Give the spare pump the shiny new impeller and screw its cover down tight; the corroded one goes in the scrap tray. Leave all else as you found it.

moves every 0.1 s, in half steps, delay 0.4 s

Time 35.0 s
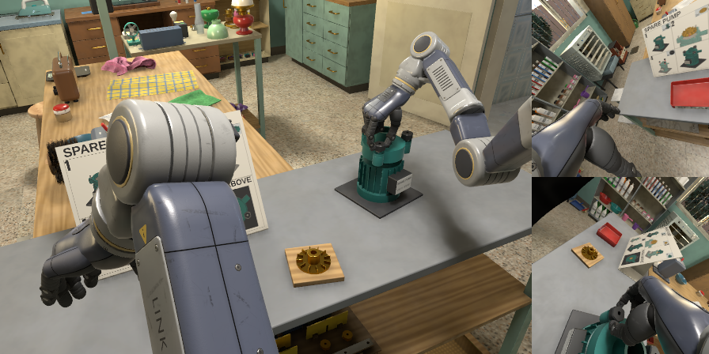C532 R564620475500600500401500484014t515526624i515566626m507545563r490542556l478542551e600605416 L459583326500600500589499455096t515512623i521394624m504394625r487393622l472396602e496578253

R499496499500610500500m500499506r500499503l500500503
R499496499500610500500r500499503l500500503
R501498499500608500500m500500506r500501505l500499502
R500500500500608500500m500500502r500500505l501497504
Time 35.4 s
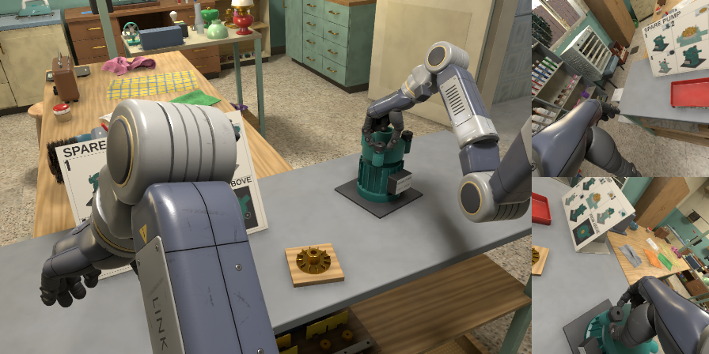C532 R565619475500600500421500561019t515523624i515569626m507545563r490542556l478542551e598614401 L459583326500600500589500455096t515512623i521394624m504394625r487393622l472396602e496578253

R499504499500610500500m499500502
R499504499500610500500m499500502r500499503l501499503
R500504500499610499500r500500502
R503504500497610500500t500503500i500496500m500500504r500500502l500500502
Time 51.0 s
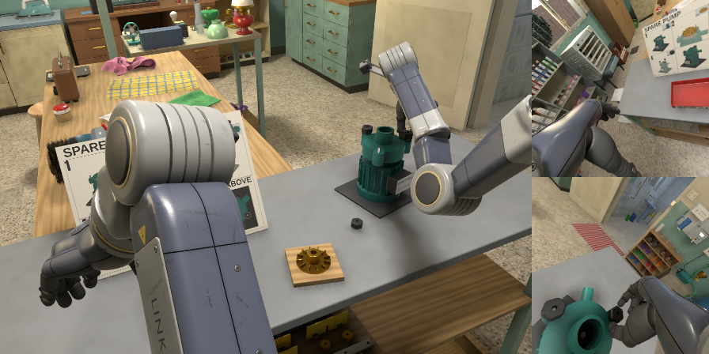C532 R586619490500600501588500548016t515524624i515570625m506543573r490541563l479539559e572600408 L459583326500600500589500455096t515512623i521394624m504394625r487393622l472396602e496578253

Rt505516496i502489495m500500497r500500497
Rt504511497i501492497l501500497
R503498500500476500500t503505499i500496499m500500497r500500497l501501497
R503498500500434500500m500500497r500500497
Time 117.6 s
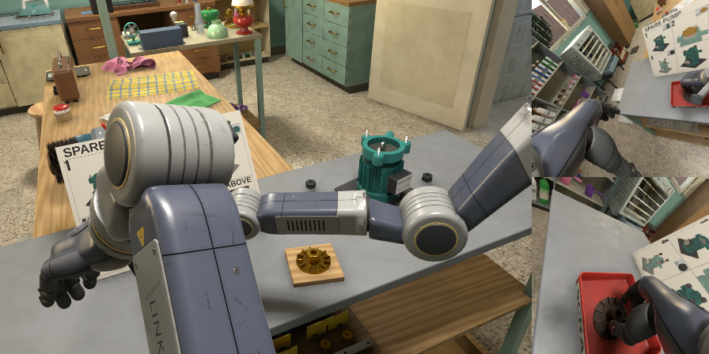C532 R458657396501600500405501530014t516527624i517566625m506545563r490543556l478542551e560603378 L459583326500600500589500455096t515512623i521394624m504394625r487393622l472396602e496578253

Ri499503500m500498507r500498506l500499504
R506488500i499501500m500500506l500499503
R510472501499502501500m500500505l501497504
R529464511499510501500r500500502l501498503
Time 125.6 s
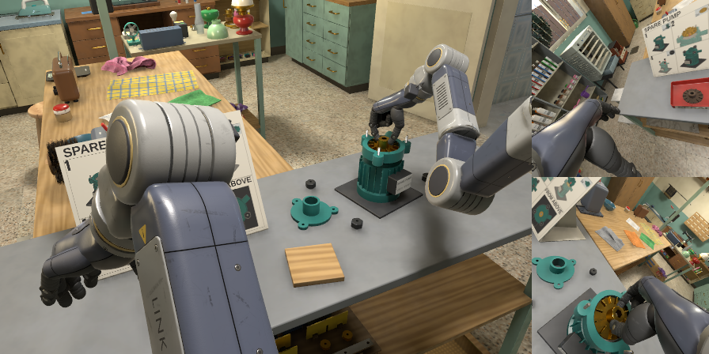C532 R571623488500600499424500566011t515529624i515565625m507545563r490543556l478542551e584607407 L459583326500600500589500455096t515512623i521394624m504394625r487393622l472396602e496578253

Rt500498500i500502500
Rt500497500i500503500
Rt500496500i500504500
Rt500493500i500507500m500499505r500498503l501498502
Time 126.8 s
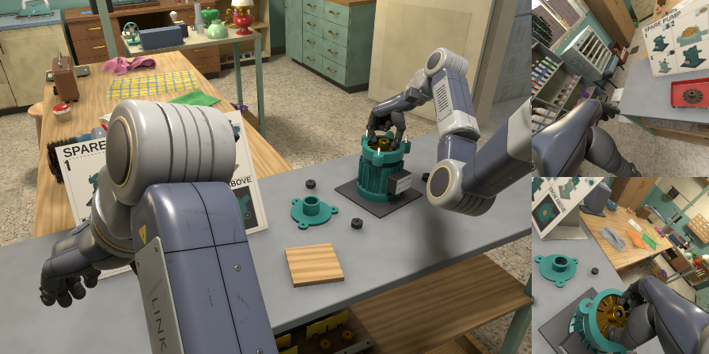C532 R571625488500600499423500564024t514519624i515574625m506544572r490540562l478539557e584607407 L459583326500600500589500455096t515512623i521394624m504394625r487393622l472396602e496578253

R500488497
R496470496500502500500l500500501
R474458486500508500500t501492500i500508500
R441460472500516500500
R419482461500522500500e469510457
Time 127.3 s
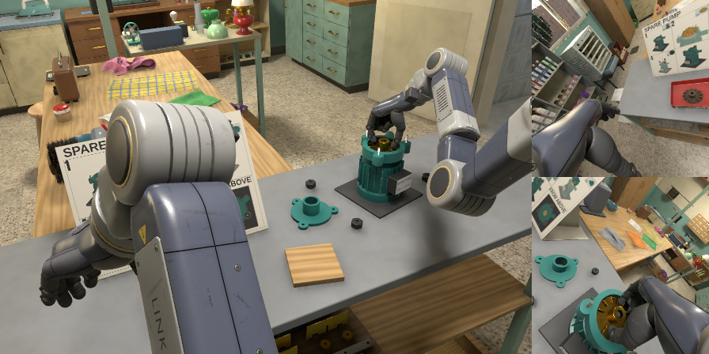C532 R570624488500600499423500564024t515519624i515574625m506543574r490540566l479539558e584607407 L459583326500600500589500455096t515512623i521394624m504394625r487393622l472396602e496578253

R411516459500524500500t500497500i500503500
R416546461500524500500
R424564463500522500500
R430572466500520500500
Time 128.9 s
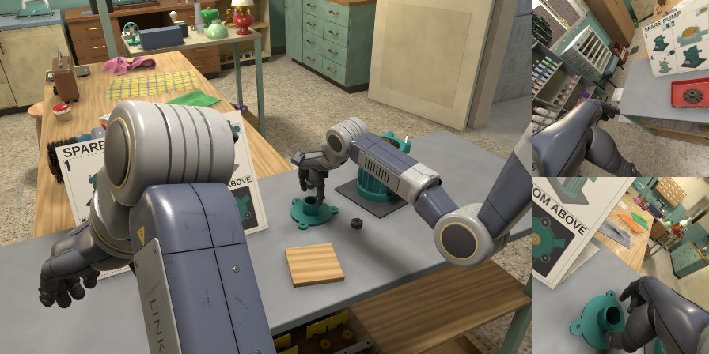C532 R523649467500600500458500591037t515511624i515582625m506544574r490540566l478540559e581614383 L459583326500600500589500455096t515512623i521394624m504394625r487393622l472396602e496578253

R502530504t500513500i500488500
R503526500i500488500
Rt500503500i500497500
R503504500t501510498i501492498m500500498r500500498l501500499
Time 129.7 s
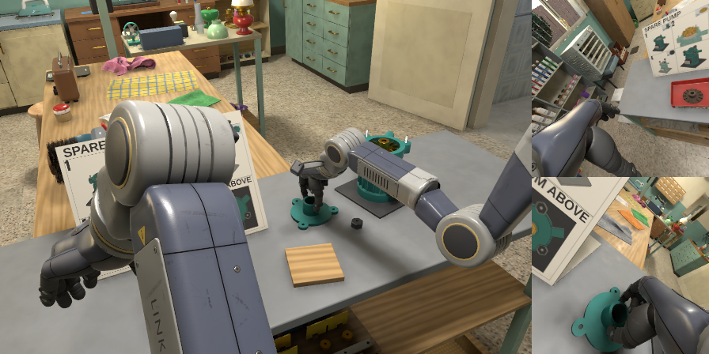C532 R523656468500600500460500592024t515519624i515574625m506544574r490540566l478540559e581614383 L459583326500600500589500455096t515512623i521394624m504394625r487393622l472396602e496578253

R503490500t501526493m500500497l501501498
R504472501m500500497r500500497l500501498
R510448504
R519428507m500500497r500501497l500500498
R529414511
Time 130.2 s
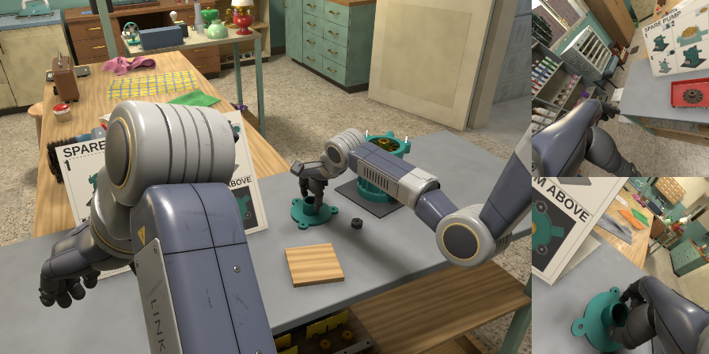C532 R523656468500600500460500592022t516521624i516572625m506544569r490540562l479540556e581614383 L459583326500600500589500455096t515512623i521394624m504394625r487393622l472396602e496578253

R534404513t503526493m500500497r500501498l500501498
R537400516
R540400516m500501498r500501498
R540400516
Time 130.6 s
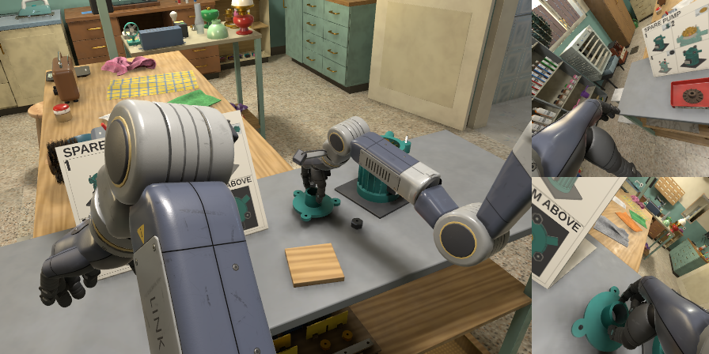C532 R526645469500600500460500592022t515521624i516572625m506544566r490541559l479541553e580613384 L459583326500600500589499455096t515512623i521394624m504394625r487393622l472396602e496578253

R543402516e463472536
R553414520m500501499r499501499l500500499e468472536
R570436528
R584458534
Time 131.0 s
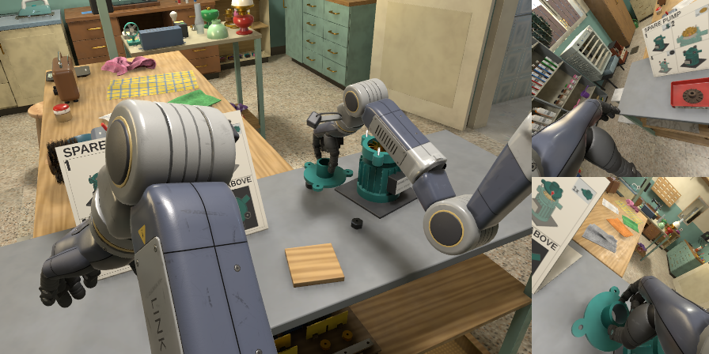C532 R534625473500600500460500592022t515521624i516572625m506544564r490542557l478542552e575610390 L459583326500600500589499455096t515512623i521394624m504394625r487393622l472396602e496578253

R591478538
R594490540500502500500
R596498539
R578506531
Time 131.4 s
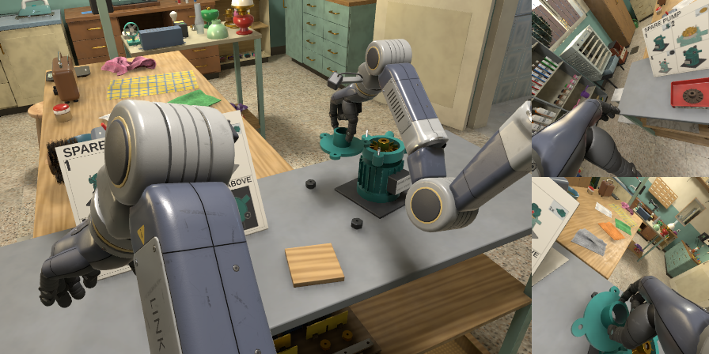C532 R546609478500600500460500592023t515521624i516572625m506545563r490543556l478542551e572605398 L459583326500600500589499455096t515512623i521394624m504394625r487393622l472396602e496578253

R550516517
R524514507
R508504500
hold
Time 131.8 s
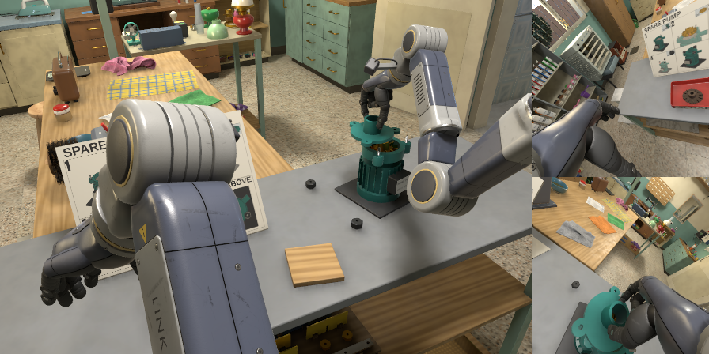C532 R566608487500600499461500592023t515521624i516572625m506545562r489543556l478542551e576604405 L459583326500600500589500455096t515512623i521394624m504394625r487393622l472396602e496578253

hold
hold
hold
hold
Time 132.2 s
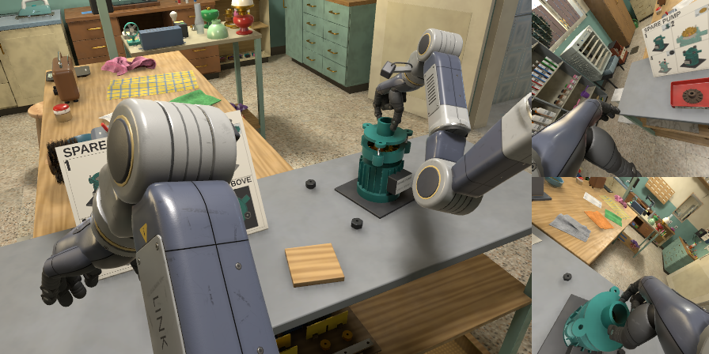C532 R571611489500600499461500592023t515521624i516572625m506545562r489543556l478542551e577605405 L459583326500600500589499455096t515512623i521394624m504394625r487393622l472396602e496578253

R503496497500502500500
R501498496
R501502496
R503504497
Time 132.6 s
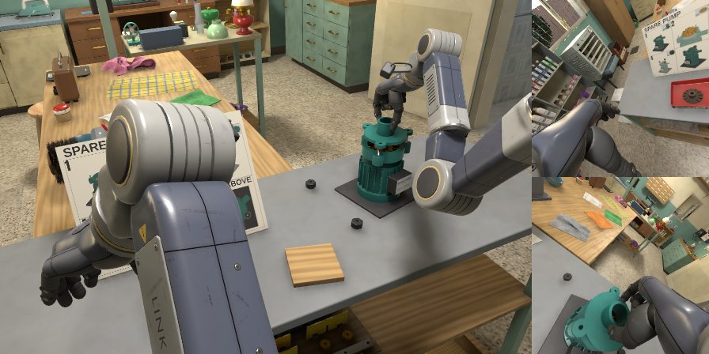C532 R571611489500600500461500592023t515521624i516572625m506545562r489543556l478542551e577605405 L459583326500600500589500455096t515512623i521394624m504394625r487393622l472396602e496578253

R501506499
R501506499
R500506497
R501506496
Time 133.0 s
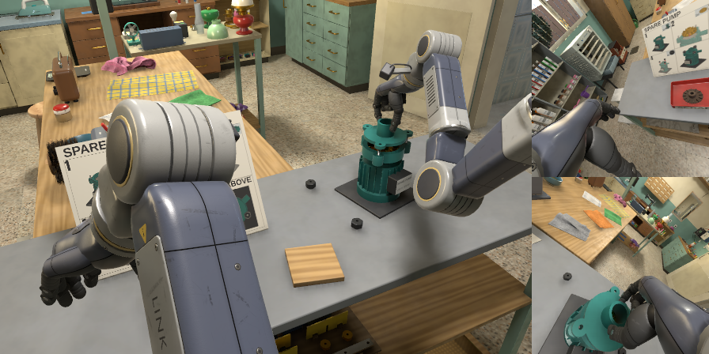C532 R571613489500600499461501592023t515521624i516572625m506545562r489543556l478542551e578606404 L459583326500600500589500455096t515512623i521394624m504394625r487393622l472396602e496578253

R503504497
R501504499
R501506499
R503508497t502520495i502482496
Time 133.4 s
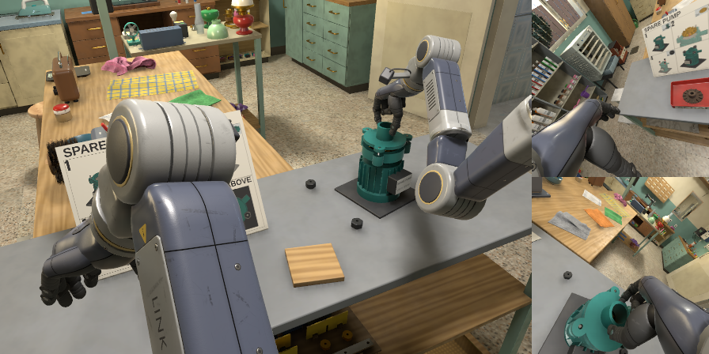C532 R571615489500600499461501592023t515521624i516572625m506545562r489543556l478542551e578607403 L459583326500600500589499455096t515512623i521394624m504394625r487393622l472396602e496578253

R503504497t501507499i501494499
R503502497500498500500t500499500i500501500
Rt500497500i500502500
R501502499500498500500t500496500i500502500
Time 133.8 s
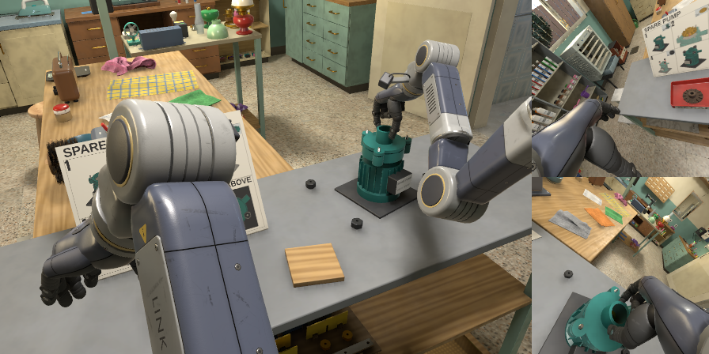C532 R571618489500600500461500592023t515521624i516572625m506545562r489543556l478542551e579608402 L459583326500600500589499455096t515512623i521394624m504394625r487393622l472396602e496578253

Rt500496500i500503500
Rt500493500i500507500m500499505r500500503l501499504
Rt500495500i500506500m500498507r500499504l500499503
Ri500503500m500499508r500498507l501498506
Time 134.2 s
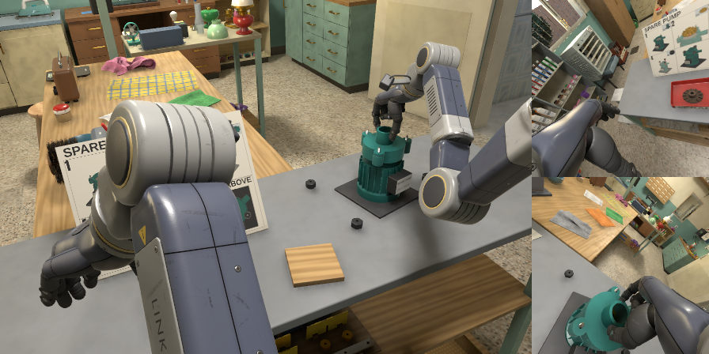C532 R571618489500600500461500592026t516519624i515575625m506545562r489543556l478542551e579608402 L459583326500600500589500455096t515512623i521394624m504394625r487393622l472396602e496578253

Rm500499507r500499504l500500503
R501488499m500500505r500500504l500500503
R501470499r500500502l500500502
R490458502500502500500t500506500i500495500r500499504l501499503
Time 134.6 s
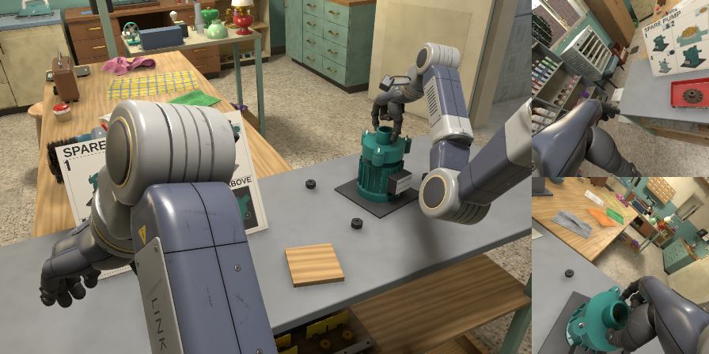C532 R571618489500600500460500592035t515513624i515581625m506544568r490542559l478541554e579608402 L459583326500600500589500455096t515512623i521394624m504394625r487393622l472396602e496578253

R462456508500508500500t500505500
R437478511500512500500t500505500i500495500
R424516516500512500500t500504500i500496500
R424550516500512500500t500499500i499500500
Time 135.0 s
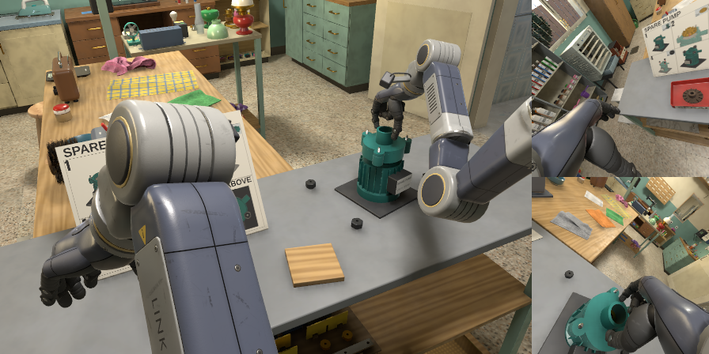C532 R571614489500600500460500592035t515512624i515581625m506543574r490541564l478540558e578606404 L459583326500600500589500455096t515512623i521394624m504394625r487393622l472396602e496578253

R431568514500512500500t500506499i500494499r500500499l500500499
R439578511500512500500t500501500i500498500r501500500l501500500
R442580511501512501500t500507499i501493499r500500499l500500499
R441582510501510501500t500500501i500501501r500500501l500500501
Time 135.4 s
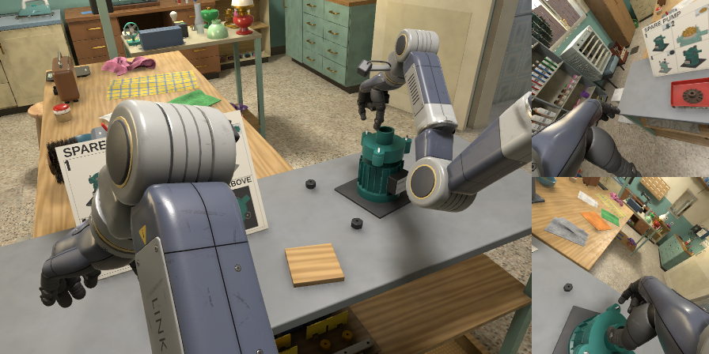C532 R557613492500600499468500595026t515518624i516575625m506544574r490540566l479539560e573604403 L459583326500600500589500455096t515512623i521394624m504394625r487393622l472396602e496578253

R441582510501510501500t500507499i500493499m500500499r500500499l500500499
R442582511503510500500t499498501i499503501m500500501r500500501l500500501
R444580513503510500500
R451570511501510501500m500500501
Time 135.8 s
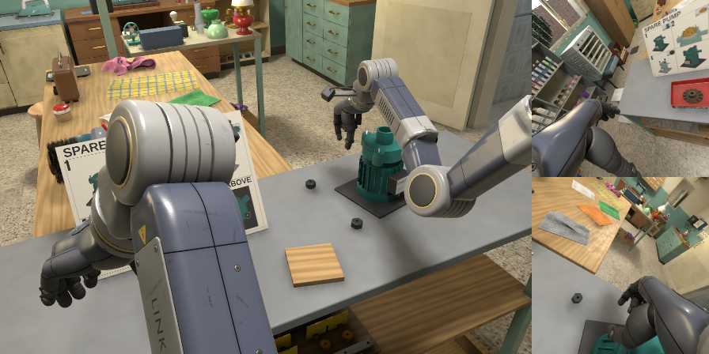C532 R543630495500600499477501597020t516522624i516571625m506544574r490540566l479539559e572604400 L459583326500600500589500455096t515512623i521394624m504394625r487393622l472396602e496578253

R465554508t500498500
R479534505501504501500
R492514500r500500499
hold
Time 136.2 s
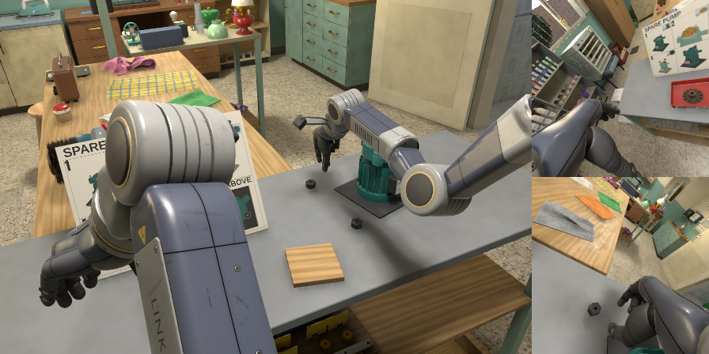C532 R530648497500600500484501599021t515522625i515573626m506543574r490540566l478539560e569602402 L459583326500600500589500455096t515512623i521394624m504394625r487393622l472396602e496578253

hold
hold
R503512500500496500500
R503526500500494500500t500505500i500495500
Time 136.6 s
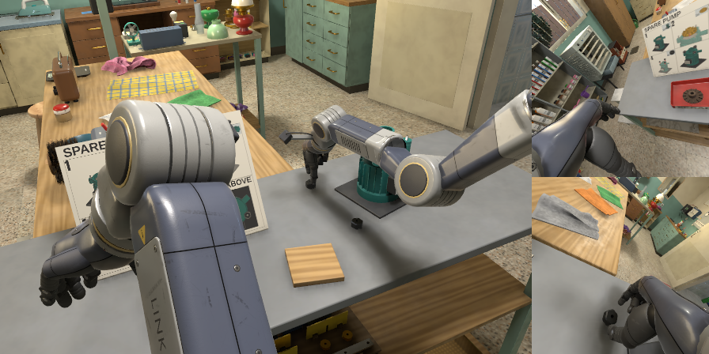C532 R525654498500600500486500599023t515520625i515573626m506543574r490540566l478539560e568600404 L459583326500600500589500455096t515512623i521394624m504394625r487393622l472396602e496578253

R504528498t500512500i501487500
R503522497500498500500t500510500i500490500
R501510499t500506499i500493499m500500499l501500499
R501504499t501511497i501489496m500500497r500500498l501500497
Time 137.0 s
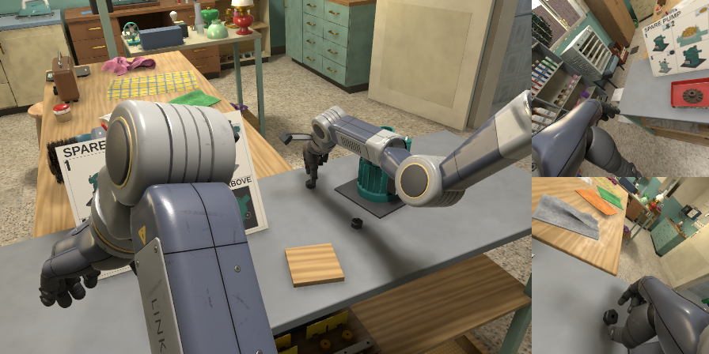C532 R526656498500600500485500599023t515521625i515573626m506543574r490540566l478539560e569601404 L459583326500600500589500455096t515512623i521394624m504394625r487393622l472396602e496578253

Rt502517495i503483494r500500497
Rt502517495m500500497r500500497
R503496500t502518495i503483495m500500497r500500497l501500497
R504480498500498500500m500500497r500500497
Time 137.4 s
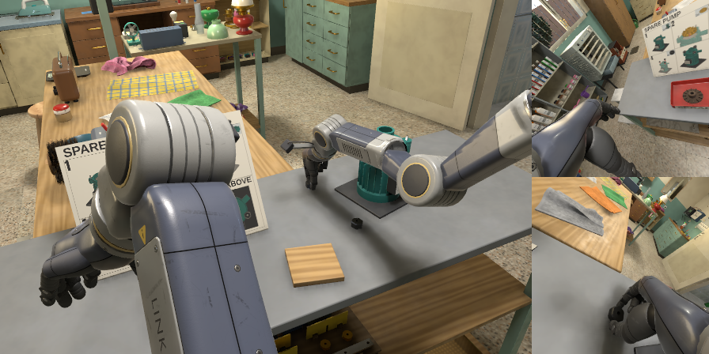C532 R526660498500600500483500599011t515528625i515565626m506543574r490540566l479539560e569601405 L459583326500600500589500455096t515512623i521394624m504394625r487393622l472396602e496578253

R507462498500494500500m500500497e493498493
R517448500500486500500m500500497r500500497l500500498
R530440501500478500500
R540438502500472500500i502483494m500500497r500501497l500500498
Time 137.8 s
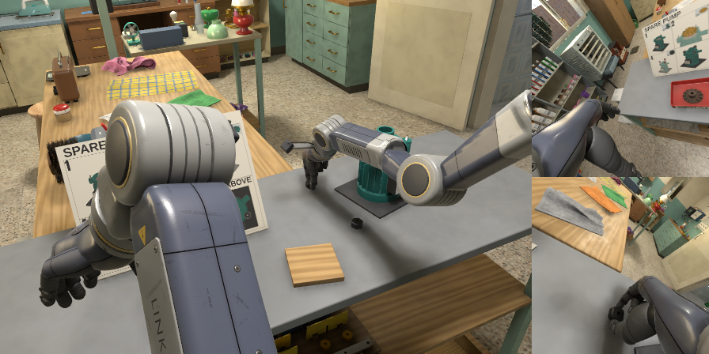C532 R526660498500600500483500599010t515529624i516564625m506544570r490540562l479539556e569601404 L459583326500600500589500455096t515512623i521394624m504394625r487393622l472396602e496578253

R542438502500466500500
R542438502500464500500m500500497l500501498
R544436503500466500500
R544436503499466501500m500501498r499501499
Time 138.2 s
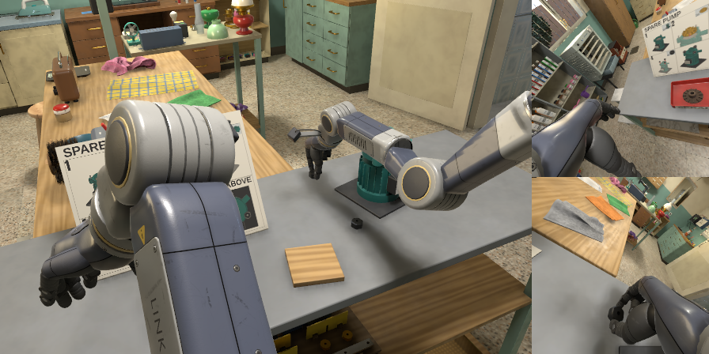C532 R530648499500600500471500596010t515529624i516564626m506544567r490540559l479539554e571602403 L459583326500600500589500455096t515512623i521394624m504394625r487393622l472396602e496578253

R544438503499464501500
R544438503500464500500r500501499l500501499
R544438503499466499500
R542438502499466499500
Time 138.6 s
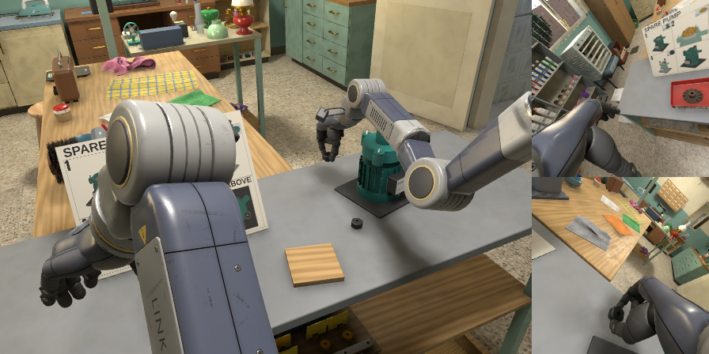C532 R539635499500600500447500585010t515529624i515564625m507544564r490541557l479540552e574602406 L459583326500600500589500455096t515512623i521394624m504394625r487393622l472396602e496578253

R542442502500466500500r500502499l500501500
R544450503500466500500
R545460502500466500500
R544476500500466500500
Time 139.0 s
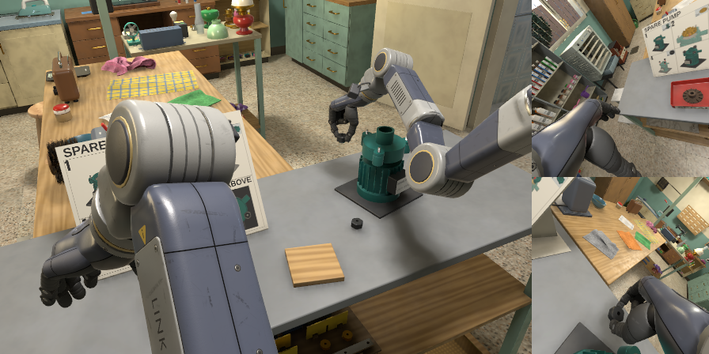C532 R548622500500600500427500568010t515529624i515564625m507545563r490542556l478541551e576598415 L459583326500600500589500455096t515512623i521394624m504394625r487393622l472396602e496578253

R540494502499468501500
R528510502497476500500
R517520500499486499500
R507516498
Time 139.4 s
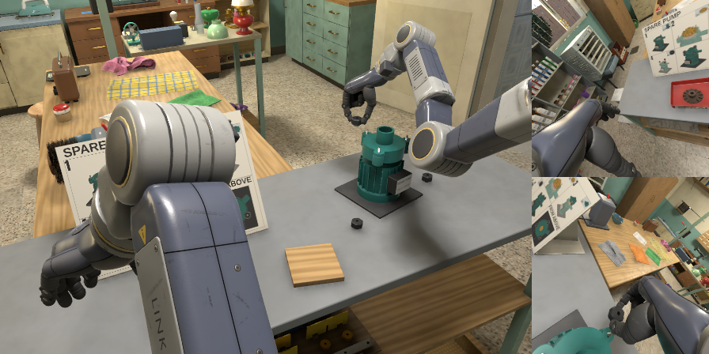C532 R557612501500600501412500547010t515529624i515564625m507545563r490543556l478542551e580593424 L459583326500600500589500455096t515512623i521394624m504394625r487393622l472396602e496578253

hold
hold
hold
hold
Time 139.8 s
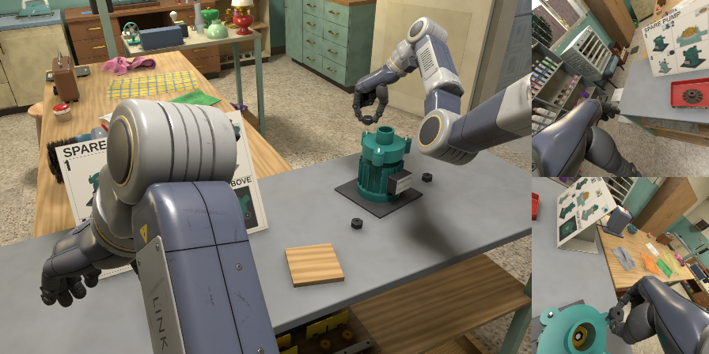C532 R563615501500600500405500533010t515529624i515564625m507545563r490543556l478542551e583591426 L459583326500600500589500455096t515512623i521394624m504394625r487393622l472396602e496578253

R501500496
R500502494501500501500
R498504496
R500506497
R501508499
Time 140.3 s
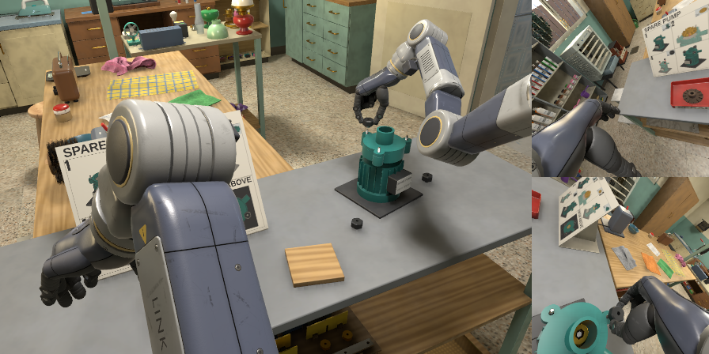C532 R563615501500600500406500533010t515529624i515564625m507545563r490543556l478542551e583592426 L459583326500600500589500455096t515512623i521394624m504394625r487393622l472396602e496578253

R501510499
R501508499
R501508499
R503508497
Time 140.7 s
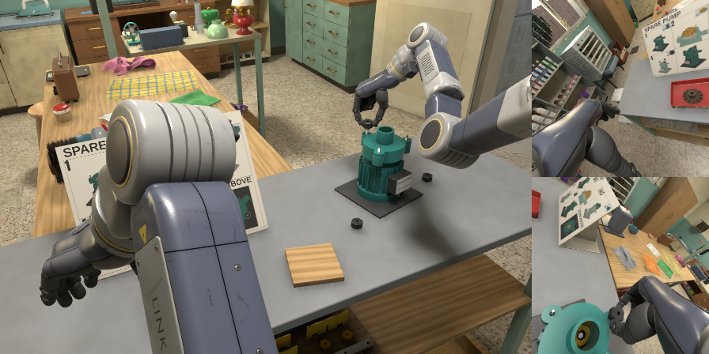C532 R562617501500600500406500533010t515529624i515564625m507545563r490543556l478542551e583593425 L459583326500600500589500455096t515512623i521394624m504394625r487393622l472396602e496578253

R503508497
R501504499
hold
hold
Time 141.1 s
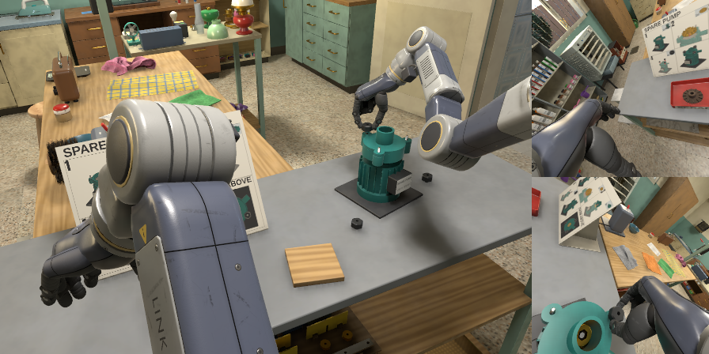C532 R562619501500600500406500533010t515529624i515564625m507545563r490543556l478542551e584593425 L459583326500600500589500455096t515512623i521394624m504394625r487393622l472396602e496578253

hold
R500502497500542500500e480522469
R501502496500584500500
R500502494500600500500
R500502497499602501500
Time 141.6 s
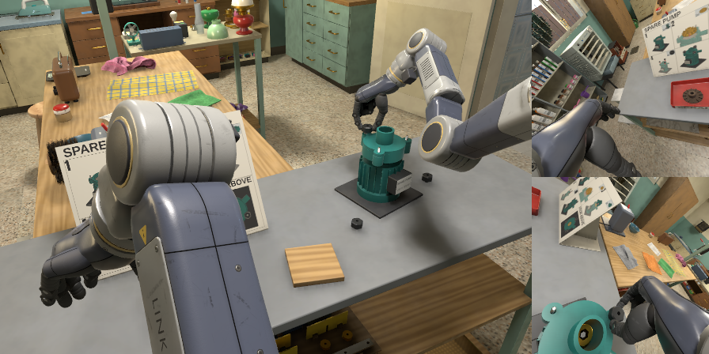C532 R562619501500600500406500533010t515529624i515564625m507545563r490543556l478542551e584593424 L459583326500600500589500455096t515512623i521394624m504394625r487393622l472396602e496578253

R500502497499602501500
R500502497500602500500
R500502497500602500500
R500502497500602500500
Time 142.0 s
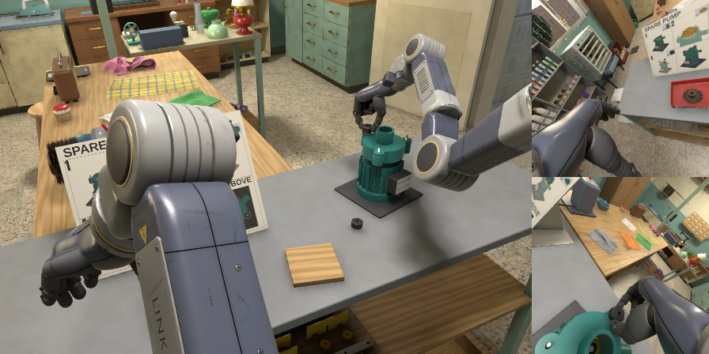C532 R562620501500600500440500580010t513529624i515564625m507545563r490543556l478542551e577601411 L459583326500600500589499455096t515512623i521394624m504394625r487393622l472396602e496578253

R500502497499602499500
R500502497499602499500
R500502497499604499500
R500502497500602500500
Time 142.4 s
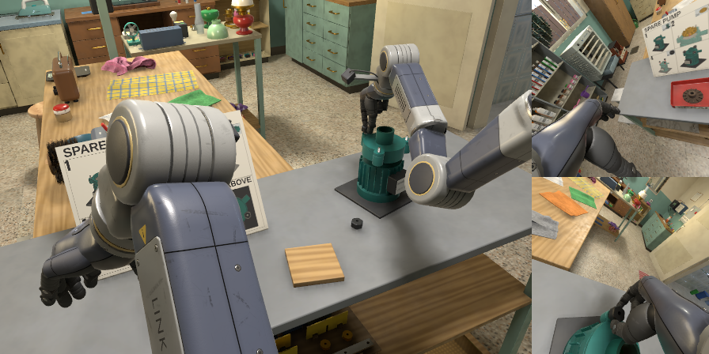C532 R562620501499600500511500599010t514530624i515565625m507545563r490543556l478542551e571601405 L459583326500600500589500455096t515512623i521394624m504394625r487393622l472396602e496578253

R501502499500596500500
R501502499499592499500t503515495i503485495
R501500499499562499500t501507498i501493498
Rt500499500i500501500
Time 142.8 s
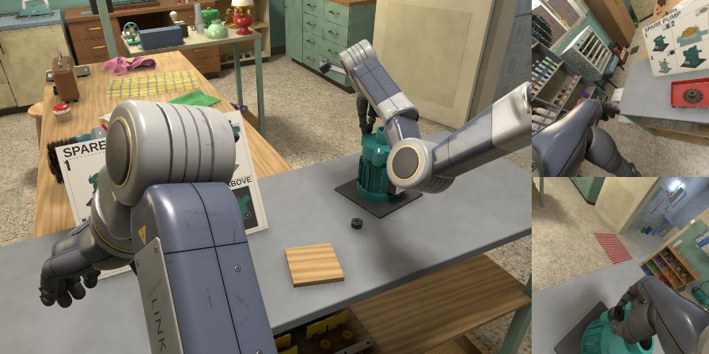C532 R562620501499600500577501564010t514530624i515565625m507545563r490543556l478542551e563590412 L459583326500600500589500455096t515512623i521394624m504394625r487393622l472396602e496578253

R500500497499476501500t500498500i499502500
R501498496499436501500t501497500i500503500
R501496496500412500500t501496500i500503500e506578433
R501494499503398500500t500497500
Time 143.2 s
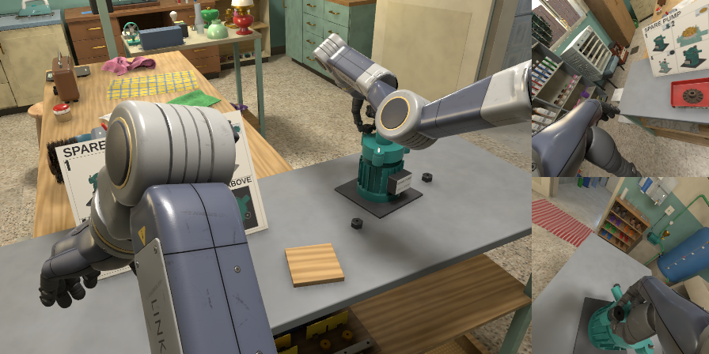C532 R562620501500600500599500516011t513529624i515565625m507545563r490543556l478542551e561578422 L459583326500600500589500455096t515512623i521394624m504394625r487393622l472396602e496578253

R501494499503392500500i500502500
R503494497501390499500t500499500i500501500m500500501r500499501l500500501
R504494498500390500500i500499500m500499505r500498504l500498504
R503496500500390500500t501499500i500499500m500498507l500499503
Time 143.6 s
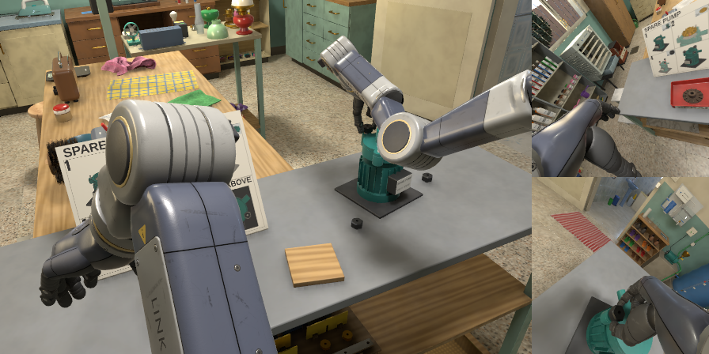C532 R562619500499600499579501561016t514526624i515570625m507545563r490543556l478542551e563593410 L459583326500600500589500455096t515512623i521394624m504394625r487393622l472396602e496578253

R503498500501392501500m500499507r500498506l501498505
R503500500501392501500m500500506l500500503
R503500500500390500500m500501504r500500504l500500503
R501502499500388500500m500500502r500500503l500500502
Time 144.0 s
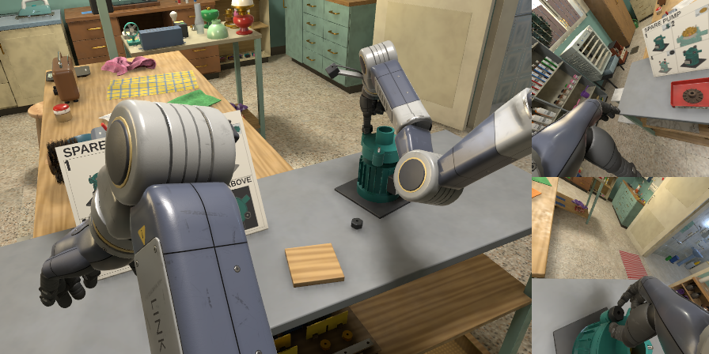C532 R562618500500600499509501600017t514524624i515570625m507544566r490542558l478541553e571601406 L459583326500600500589500455096t515512623i521394624m504394625r487393622l472396602e496578253

R503504500499390501500m500500502
R503502500499390501500r500500502l501499502
R504500498499394501500t500506500i500495500e534428580
R503500497499404501500t500509500
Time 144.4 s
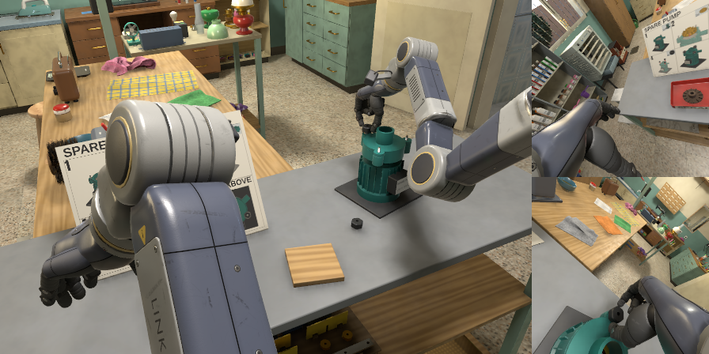C532 R562618500501600500433500574017t515524624i515570625m507543573r490541563l478540557e579599416 L459583326500600500589500455096t515512623i521394624m504394625r487393622l472396602e496578253

R503500497500412500500t500504500i500495500
R503500497500438500500t500498500i500495500
R501498496500472500500t500504499i501495499
R501498496500516500500t501511497i502489497m500500498r500500498l500500498
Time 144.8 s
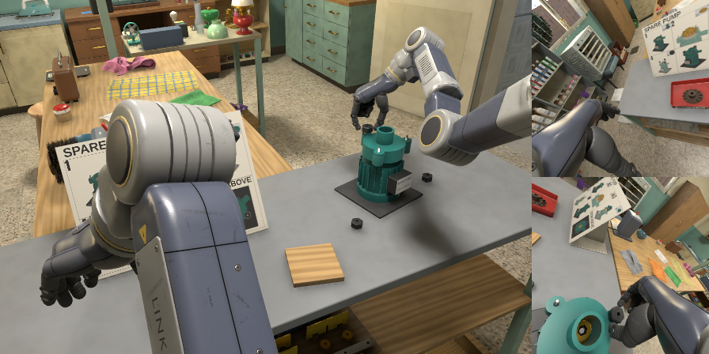C532 R562620501500600500400500504014t515526624i515568625m507543574r490541566l479539559e586585432 L459582326500600500589500455096t515512623i521394624m504394625r487393622l472396602e496578253

R503498497500558500500t501518495i503484494m500500497r500500497
R501498496500580500500t501518495i502483494l501500497
R501498496500594500500t502517495m500500497r500500497
R501498496500604500500t504517495i502484495m500500497r500500497l501501498e459566422
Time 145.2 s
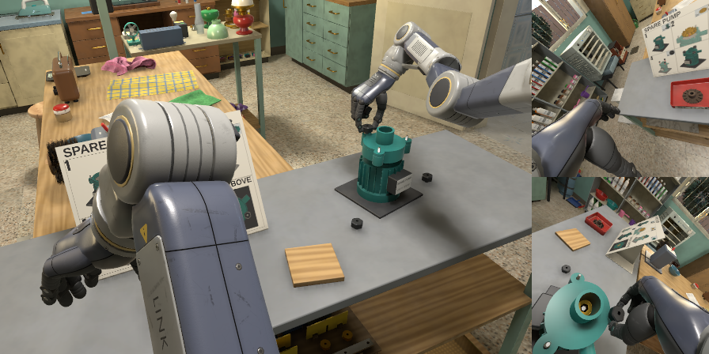C532 R562620501500600500405500469012t515527624i515565626m507543574r490541566l479539559e589579437 L459583326500600500589499455096t515512623i521394624m504394625r487393622l472396602e496578253

R501498496501610501500m500500497l500500498
R501498496499610501500m500500497r499500497l500500498
R501498496499610501500m500500497l500500498
R500498497500610500500m500500497r500501497l500501498
